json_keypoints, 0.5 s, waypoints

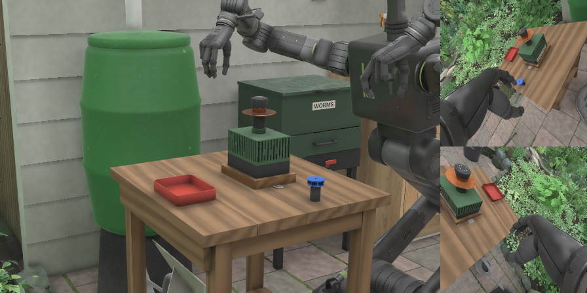R 504 -271 253, 0 0 -100, 91 42 0, 48, tips 15 15 125, 24 78 126, 6 78 125, -10 40 66, -22 39 59. L 349 264 263, 0 0 -100, -85 52 0, 56, tips 15 -11 125, 24 -82 126, 6 -82 125, -10 -40 66, -21 -39 59. Base. Camera 1424 1340 519, -48 -84 -26, -87 50 1
{"right": {"points": [504.5, -271.1, 372.9, 473.4, -285.5, 253.0, 535.2, -257.0, 252.8], "thumb": [15.3, 15.2, 124.6], "index": [23.6, 78.2, 125.7], "middle": [6.0, 78.3, 125.4], "ring": [-9.8, 40.1, 66.1], "little": [-21.7, 39.2, 59.5]}, "left": {"points": [348.7, 263.5, 383.2, 316.4, 283.5, 263.2, 380.9, 244.2, 263.1], "thumb": [15.0, -11.3, 124.5], "index": [23.8, -81.8, 125.5], "middle": [5.8, -82.1, 125.3], "ring": [-10.0, -40.1, 65.7], "little": [-21.1, -39.3, 59.4]}, "base": [0.0, 0.0, 0.000]}

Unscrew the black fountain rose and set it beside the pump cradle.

{"right": {"points": [505.0, -271.6, 372.4, 473.9, -285.9, 252.5, 535.4, -257.5, 252.4], "thumb": [14.8, 14.8, 124.5], "index": [23.6, 78.0, 125.7], "middle": [6.0, 78.7, 125.4], "ring": [-9.8, 40.2, 66.0], "little": [-21.5, 39.2, 59.4]}, "left": {"points": [413.6, 170.5, 382.0, 397.0, 204.6, 262.0, 430.4, 136.0, 262.1], "thumb": [14.9, -11.4, 124.5], "index": [23.8, -82.4, 125.0], "middle": [6.8, -82.8, 125.4], "ring": [-10.0, -40.1, 66.6], "little": [-21.6, -39.2, 59.4]}, "base": [-0.1, -0.2, 0.000]}
